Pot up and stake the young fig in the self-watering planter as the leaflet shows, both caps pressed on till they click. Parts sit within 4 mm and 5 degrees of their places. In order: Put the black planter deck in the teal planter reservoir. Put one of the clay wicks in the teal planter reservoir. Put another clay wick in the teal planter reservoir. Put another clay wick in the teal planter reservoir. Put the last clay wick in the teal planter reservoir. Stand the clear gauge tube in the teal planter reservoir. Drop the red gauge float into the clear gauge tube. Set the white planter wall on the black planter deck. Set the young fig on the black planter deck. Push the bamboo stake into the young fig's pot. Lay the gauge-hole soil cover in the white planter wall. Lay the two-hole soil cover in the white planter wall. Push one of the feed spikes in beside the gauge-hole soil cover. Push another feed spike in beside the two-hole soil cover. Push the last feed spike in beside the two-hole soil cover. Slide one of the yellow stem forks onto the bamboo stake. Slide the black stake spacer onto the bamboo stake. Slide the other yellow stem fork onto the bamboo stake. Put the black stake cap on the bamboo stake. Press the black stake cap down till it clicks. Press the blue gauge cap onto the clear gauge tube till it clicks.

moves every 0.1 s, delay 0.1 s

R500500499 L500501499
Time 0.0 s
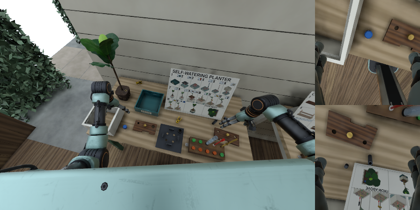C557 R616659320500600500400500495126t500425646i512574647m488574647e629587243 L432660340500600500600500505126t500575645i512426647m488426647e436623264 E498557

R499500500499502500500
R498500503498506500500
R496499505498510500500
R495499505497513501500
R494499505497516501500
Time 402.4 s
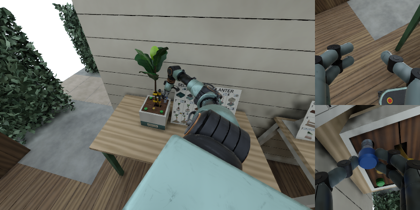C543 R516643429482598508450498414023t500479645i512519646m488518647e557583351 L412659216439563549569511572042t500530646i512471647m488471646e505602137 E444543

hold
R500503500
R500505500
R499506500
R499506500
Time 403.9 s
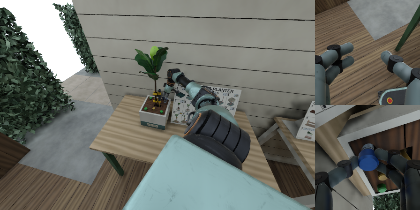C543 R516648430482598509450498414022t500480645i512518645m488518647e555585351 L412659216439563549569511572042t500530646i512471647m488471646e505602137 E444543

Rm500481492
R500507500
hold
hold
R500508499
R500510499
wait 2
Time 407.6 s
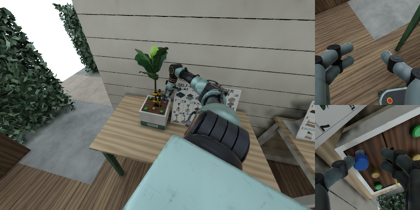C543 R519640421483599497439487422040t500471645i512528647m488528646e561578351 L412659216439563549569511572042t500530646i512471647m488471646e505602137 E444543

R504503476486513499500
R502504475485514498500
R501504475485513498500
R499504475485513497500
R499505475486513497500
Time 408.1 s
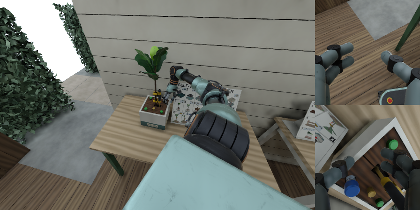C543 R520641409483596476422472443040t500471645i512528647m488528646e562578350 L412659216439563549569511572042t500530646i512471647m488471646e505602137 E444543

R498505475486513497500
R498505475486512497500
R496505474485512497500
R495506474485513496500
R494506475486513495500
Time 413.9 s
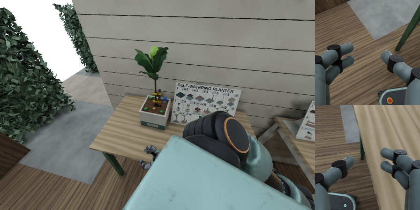C543 R481659317432563538541489590040t500471645i512528647m488528646e589601261 L412659216439563549569511572042t500530646i512471647m488471646e505602137 E444543

hold
hold
hold
hold
hold
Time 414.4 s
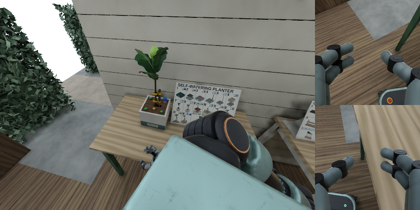C543 R481659317432563538541489590040t500471645i512528647m488528646e589601261 L412659216439563549569511572042t500530646i512471647m488471646e505602137 E444543

hold
hold
hold
hold
hold
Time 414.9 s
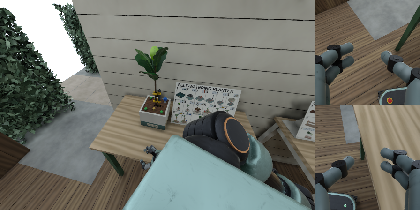C543 R481659317432563538541489590040t500471645i512528647m488528646e589601261 L412659216439563549569511572042t500530646i512471647m488471646e505602137 E444543

done
